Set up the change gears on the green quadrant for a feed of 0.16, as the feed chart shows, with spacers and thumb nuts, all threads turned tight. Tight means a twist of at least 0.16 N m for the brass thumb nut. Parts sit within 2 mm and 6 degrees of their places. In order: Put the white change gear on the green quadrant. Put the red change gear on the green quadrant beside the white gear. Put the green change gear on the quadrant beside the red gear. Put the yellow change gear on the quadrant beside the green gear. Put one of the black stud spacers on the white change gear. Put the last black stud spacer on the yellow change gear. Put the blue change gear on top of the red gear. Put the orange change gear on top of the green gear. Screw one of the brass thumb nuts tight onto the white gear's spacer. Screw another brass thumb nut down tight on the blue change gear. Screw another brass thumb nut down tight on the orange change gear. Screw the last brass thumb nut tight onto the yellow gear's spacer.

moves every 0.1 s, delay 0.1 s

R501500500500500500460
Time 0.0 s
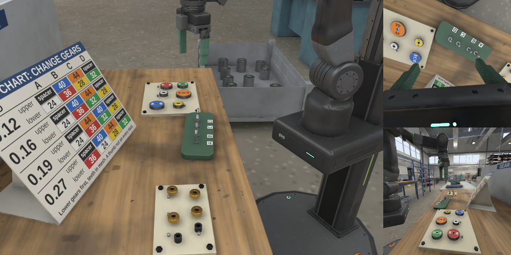C531 R501579479500600500550500413110e589490484

R498501506500503500460
R493503517500508500460
R487506527500520500500
R483508534500534500460
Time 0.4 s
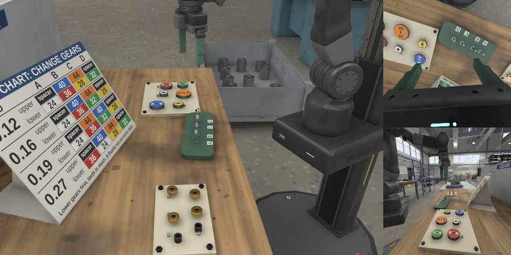C531 R498581485500600500536500407080e585491485

R481509537500542500462
R482509538501545500500
R482509538501546501500
R482509538500546501500
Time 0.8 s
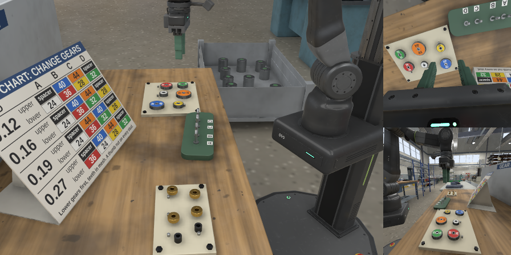C531 R490585502500600500469500405042e575494489

R482510537500546500500
R482512537501546500500
R483514536501546500500
R484516535500546501500
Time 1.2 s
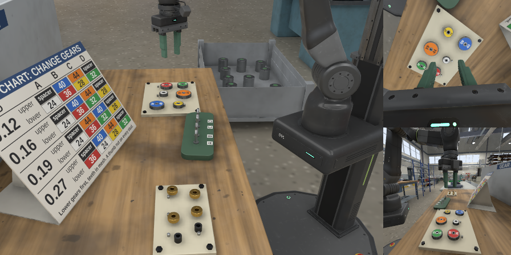C531 R481590519501600500415500448042e564499495

R485521531500544501500
R488528526501540500500
R493530516501529500500
R498526506501514501500
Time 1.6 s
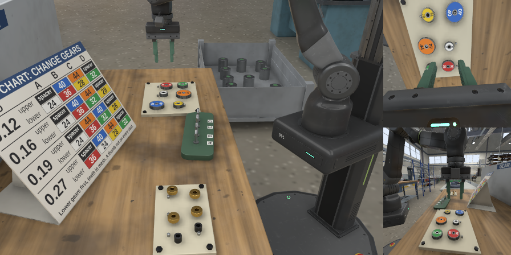C531 R476602530501600500400501503042e554505500

R501516500500504501500
R501506499
hold
hold
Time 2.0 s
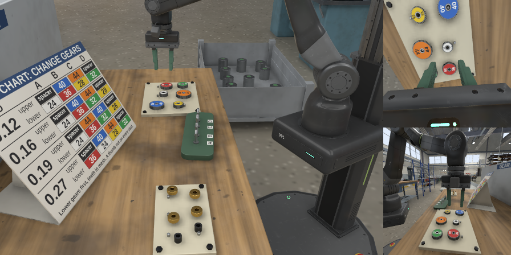C531 R476607530500600500400500507042e553506500

hold
hold
hold
R503498499
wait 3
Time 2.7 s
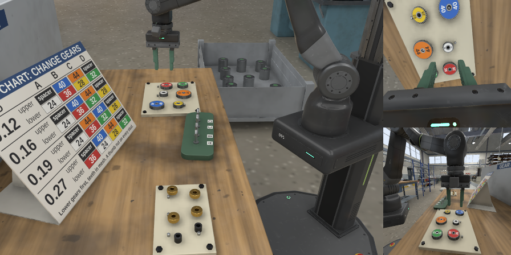C531 R476606530500600500400500506042e553506500

R500510498500504500500
R500521496500509500500
R499531495500514500500
R499535495500517500500
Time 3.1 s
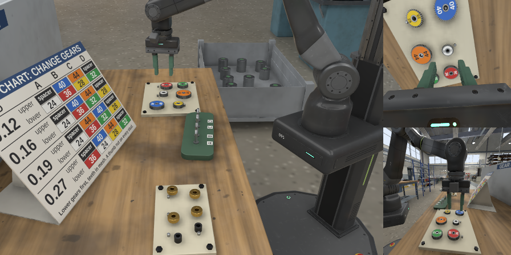C531 R475615529500600500402500519042e549508500

R499533495500514500500
R500526496501509500500
R501520498
R501515500500501501500
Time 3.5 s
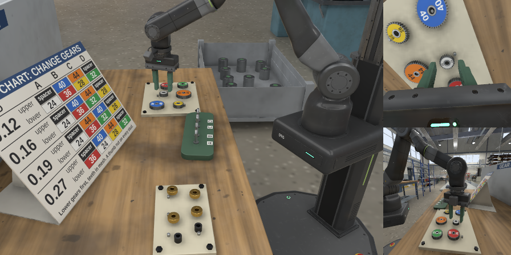C531 R475628527501600500406501534042e543513500

R501509500
R501504500500500500482
R501501499500500500500
hold
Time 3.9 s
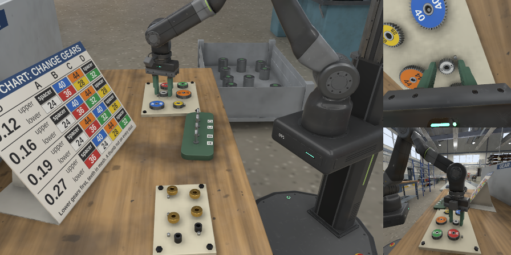C531 R475631527500600500406500534032e542514501

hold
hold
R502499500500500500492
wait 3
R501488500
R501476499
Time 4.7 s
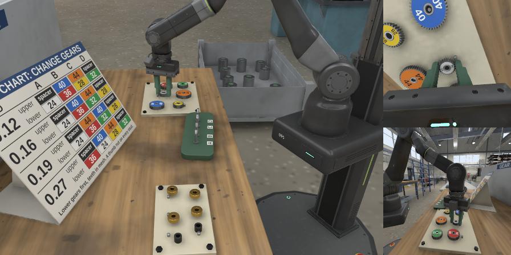C531 R475630527501600500406501534032e543513501

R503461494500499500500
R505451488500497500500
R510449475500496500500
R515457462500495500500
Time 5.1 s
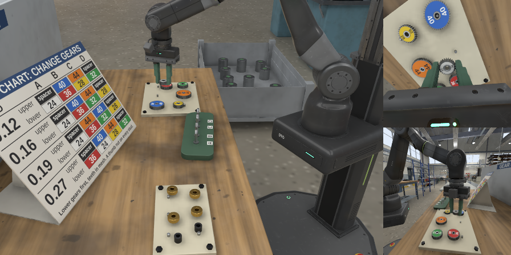C531 R476612524500600500405500531032e553505497

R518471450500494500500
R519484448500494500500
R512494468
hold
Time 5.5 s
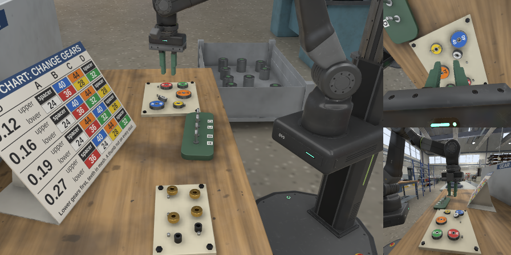C531 R483602505500600501403500524024e563499489

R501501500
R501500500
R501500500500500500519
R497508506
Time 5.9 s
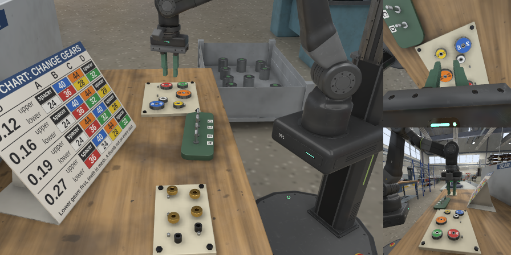C531 R483602503500600500403500523024e564499489

R493519512
R489530518
R486535521
R487533520
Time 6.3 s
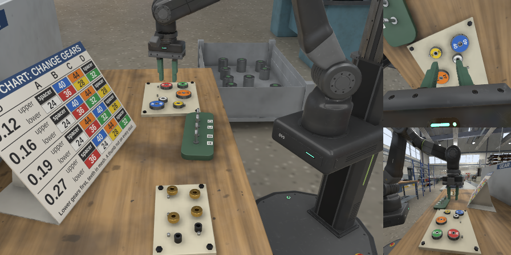C531 R479612509500600500403500523043e554505492

R490525516
R495514509
hold
R501499500
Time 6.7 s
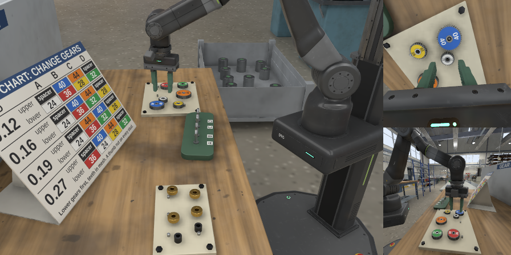C531 R475621515500600500403500523043e548509494

hold
hold
hold
R502509500
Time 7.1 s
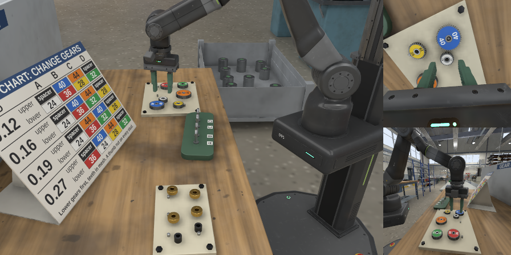C531 R475621515500600500403500523043e548509494

R502519500
R502520499
R501514499
R501508500
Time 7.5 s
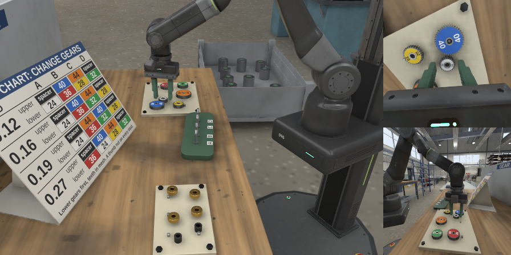C531 R475629515500600500403500523043e544512494

R501504500
hold
hold
R502499500500500500481
hold
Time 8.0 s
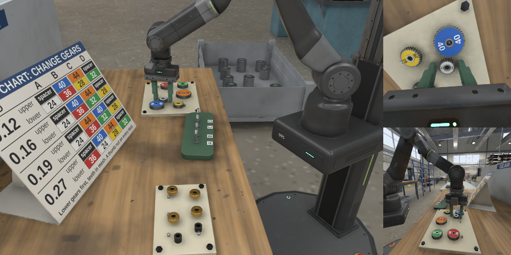C531 R475630515500600500403500523043e543512494

hold
R501499499
hold
hold
R501499500500500500492
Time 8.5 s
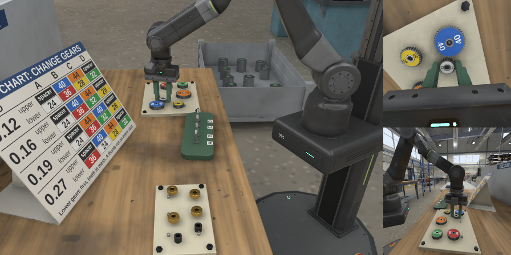C531 R475630515500600500403500523031e543512494

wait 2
R501488499
R502475499
R504460494500499501500
R506450487500498500500
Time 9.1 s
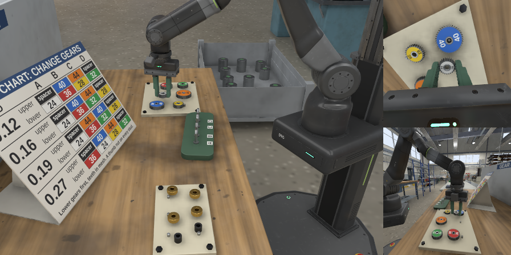C531 R476621514500600500403500523031e549508493

R512450474500497500500
R517458461500496500500
R521471451500496500500
R524484445499496499500
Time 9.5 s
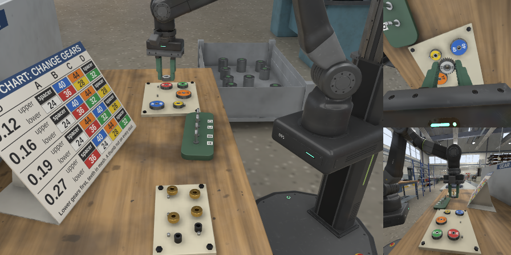C531 R481604501499600501402499518031e560501489

R525494442499496499500
R525498441500496500500
R526499441500496500500
R526499441499496500500
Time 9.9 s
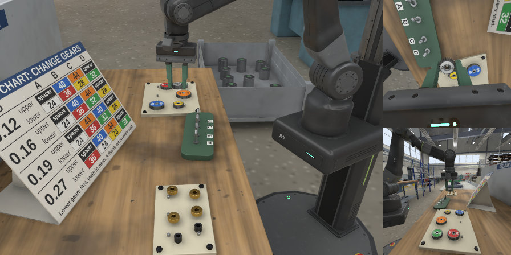C531 R493601472500600501401500511031e572496478

R525500442499496500500
R523502446499496500500
R518504457
R513506471
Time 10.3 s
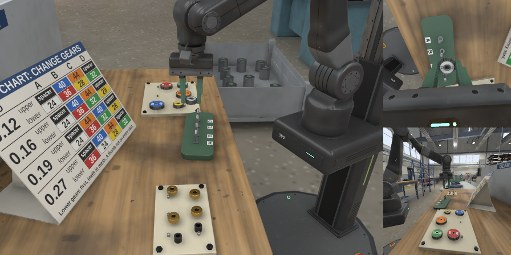C531 R502602449500600501400500506031e578495472

R507504485
hold
hold
hold
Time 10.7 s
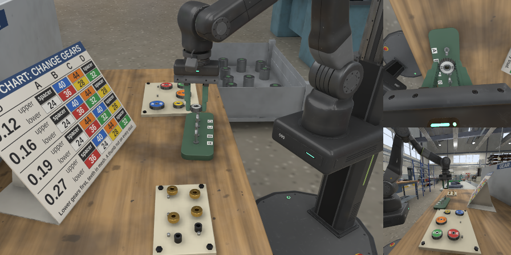C531 R504603445500600500400500506031e578495470

hold
hold
R500500501
hold
hold
R501499501
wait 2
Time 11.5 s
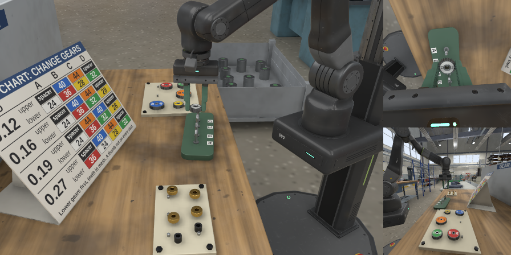C531 R504603446500600500400500506031e578495470

R501507501
R502515500
R502520500
R502520500
R502517500
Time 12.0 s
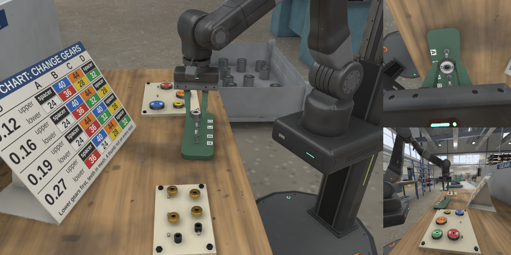C531 R504610446500600500400500506031e574497468

R501513500
R501509501
R501506501
R501506501
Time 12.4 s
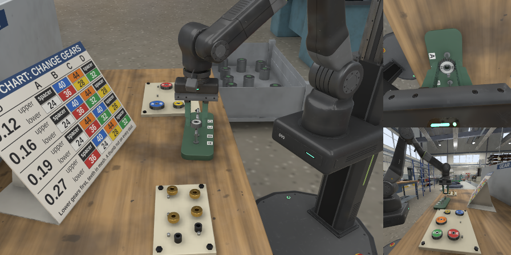C531 R504616446500600500400500506031e572498467

R501508500
R501511500
R501514500
R501515501
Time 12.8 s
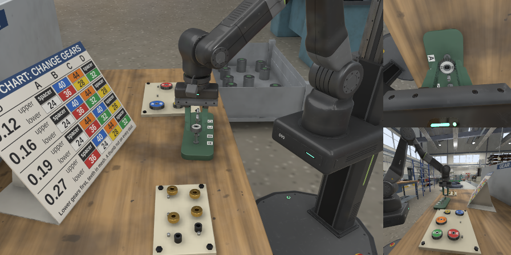C531 R504621446500600500400500506031e569500465

R501514501
R501511501
R501509501
R501506501
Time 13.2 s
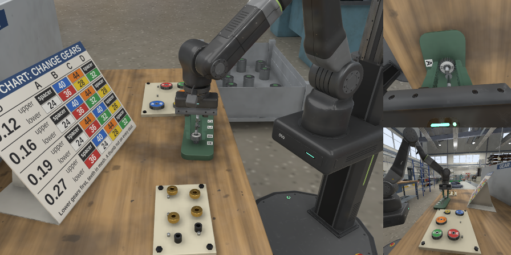C531 R504627446500600500400500506031e566502463

R501504501500500500510
R501502501500500500509
hold
hold
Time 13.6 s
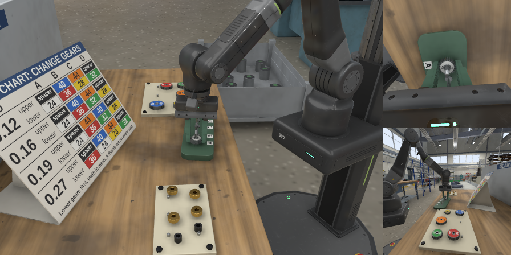C531 R504628446500600500400500506038e565502463

hold
hold
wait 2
R501487500
R500473502500500500516
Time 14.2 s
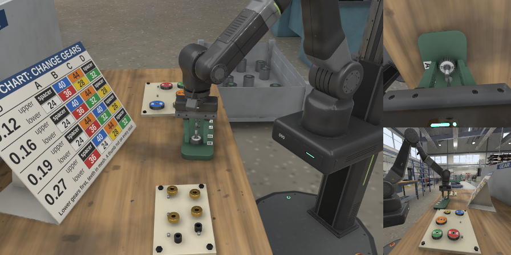C531 R504628446500600500400500506040e566501463

R497464512
R493464526500499500500
R489476542
R486490553501498500500
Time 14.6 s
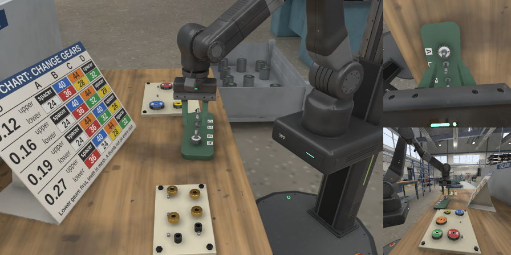C531 R502613454500600500400500505051e572497472

R484498558501497500500
R484500559500497500500
R484501560500497500500
R484502560501497500500
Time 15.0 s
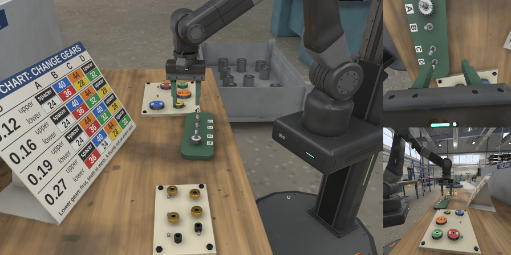C531 R495613479500600499400500502056e567498481

R484502559501497500500
R484501559501497500500
R484501559501497500500
R484502559501497501500
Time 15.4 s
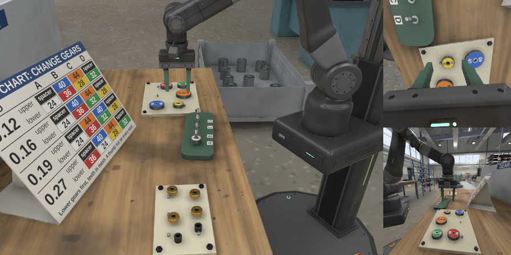C531 R488613505501600500400501497056e560501491

R484502559500497501500
R484502558500497500500
R484506556501498500500
R486510552501498500500
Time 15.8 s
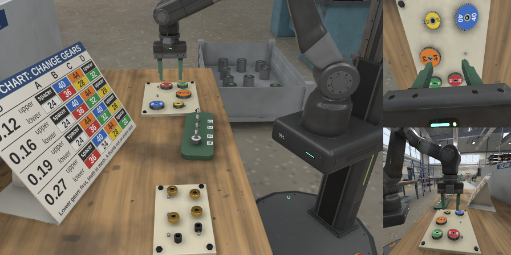C531 R480615531500600499400500492056e551507503

R491514538
R496517521
R499511508
R500503502
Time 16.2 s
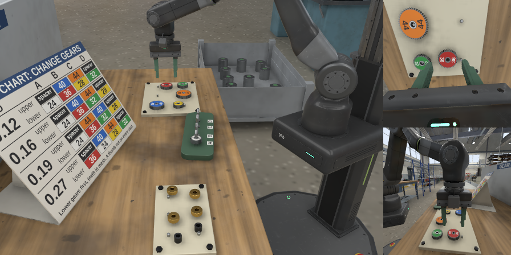C531 R476620545501600499400501491056e546512509

hold
hold
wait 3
R502498498
hold
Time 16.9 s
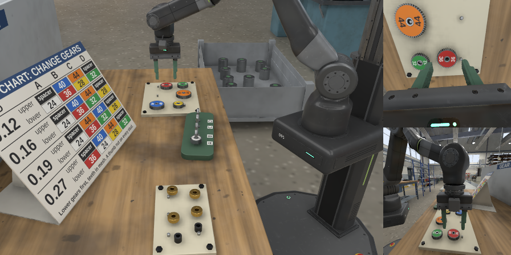C531 R476621546500600500400500491056e545513509

R501499499
hold
hold
R501510500
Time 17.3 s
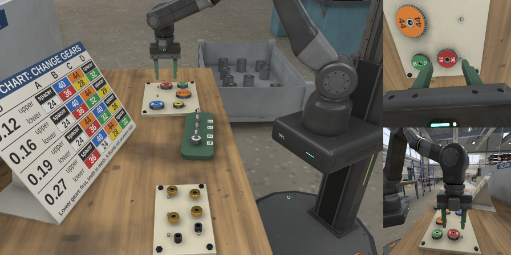C531 R476621546500600500400500491056e545513509

R501520500
R501520500
R501514499
R501508499
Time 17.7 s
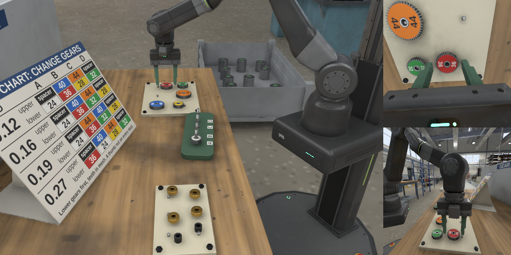C531 R476629546501600500400501491056e542516510

R501506499500500500482
hold
hold
hold
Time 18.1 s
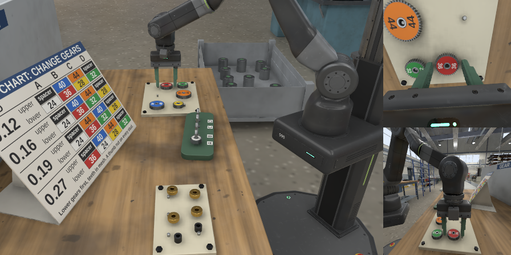C531 R476629546498600500400498491048e542515510

hold
hold
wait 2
R503495500
R503483497
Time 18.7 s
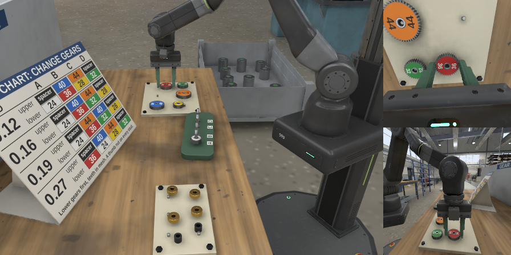C531 R476628546500600500400500491047e542515510

R505467487500501500500
R510458473500502500500
R515466457500503500500
R518479447500504500500
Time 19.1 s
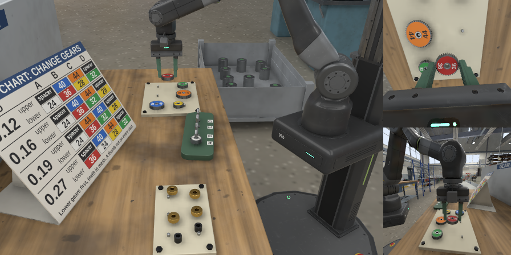C531 R480614534500600500400500494047e552507503

R519490442500504500500
R520495440500504500500
R520498440499504500500
R520499440499504500500
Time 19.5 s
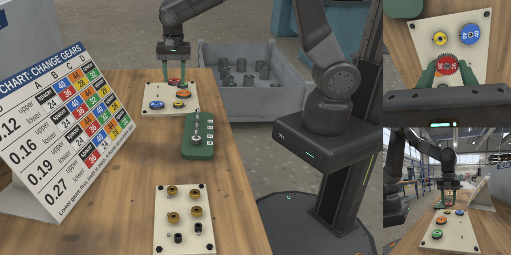C531 R488612508500600500400500500047e562500491

R520499440500504500500
R520499440500504500500
R521499440499505500500
R520499440499505500500
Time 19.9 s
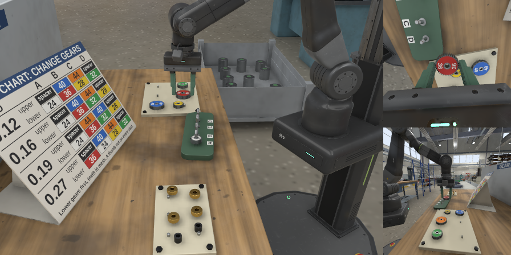C531 R496612482500600501400500507047e570497481

R520499441499504500500
R519501444499503500500
R515504456
R510505471
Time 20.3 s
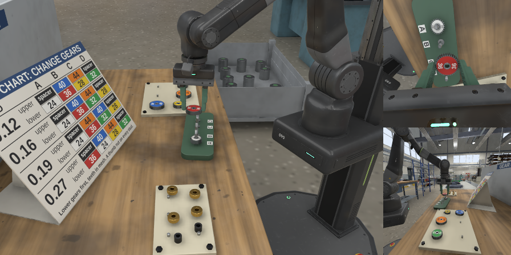C531 R504613458500600501401500512047e574496473

R505503486
hold
R500499500
R500499500
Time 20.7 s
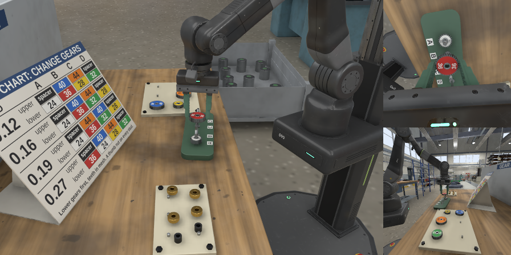C531 R505614455500600500401500511047e574496471

hold
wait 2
R500500501
hold
hold
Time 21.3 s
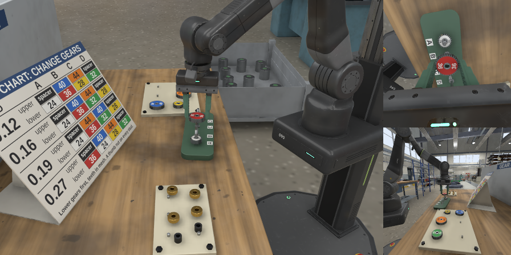C531 R505614455500600500401500511047e574496471

hold
R501501501500496500500
R501503501500492500500
R501506500500494500500
R501508500
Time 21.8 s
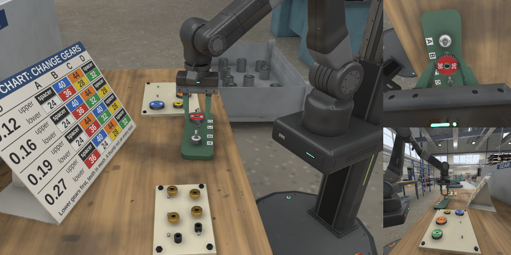C531 R505615455500600500400500504047e573497471

R501511500
R501513501
R501514501
R501514500
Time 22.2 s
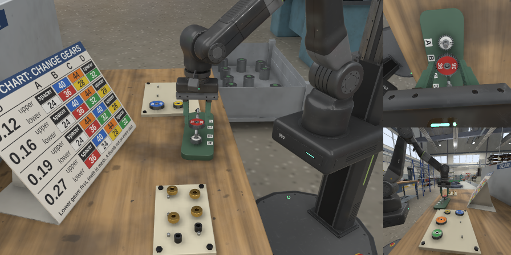C531 R505621455500600500400500504047e570498469

R501512500
R501509501
R501508501
R501510500500500500510
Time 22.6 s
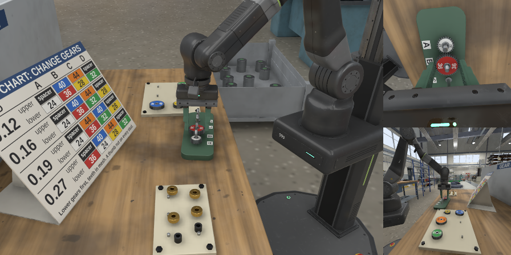C531 R505624455500600500400500504047e568499468

R501510500500500500509
hold
hold
hold
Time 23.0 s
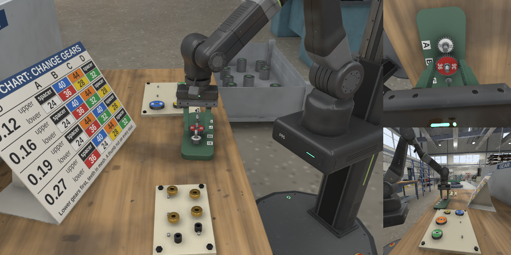C531 R505625455500600500400500504056e567500468

hold
hold
R501499501
hold
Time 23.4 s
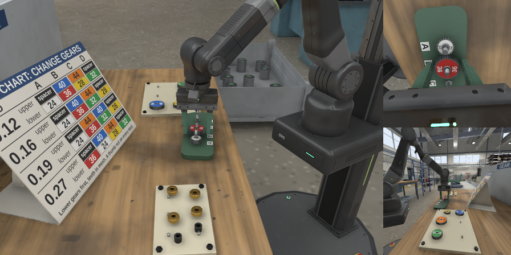C531 R505627455500600500400500504056e566500468

hold
hold
R501496500
R501494499500500500482
hold
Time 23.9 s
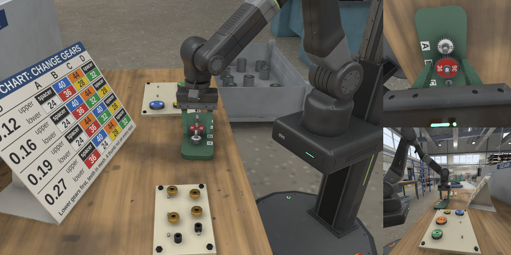C531 R505626455500600500400500504056e567500468

R500498500
hold
hold
hold
